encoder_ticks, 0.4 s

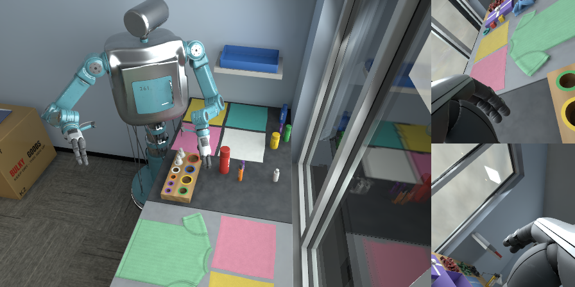R joints 14 50 2 122 26 -40 29, 558 -350 383, 74 7 -67, 66 6 74, 96, tips 15 -12 123, 21 106 124, 4 106 125. L joints 27 16 -32 109 6 -86 33, 494 137 138, -1 0 -100, -100 3 1, 46, tips 15 -16 124, 22 -77 126, 4 -77 125. Torso joints 357. Base. Camera 1444 -196 1193, -68 28 -68, 36 93 2
2210,2613,2074,3436,2341,1591,2374,96,15,-12,123,21,106,124,4,106,125,2351,2233,1686,3283,2120,1064,2425,46,15,-16,124,22,-77,126,4,-77,125,357,0,0,2048

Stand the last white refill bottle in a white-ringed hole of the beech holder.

2210,2613,2074,3436,2341,1591,2374,96,15,-12,123,21,106,124,4,106,125,2425,2255,1751,3151,2168,1118,2388,46,15,-16,124,22,-77,126,5,-78,125,357,0,0,2048
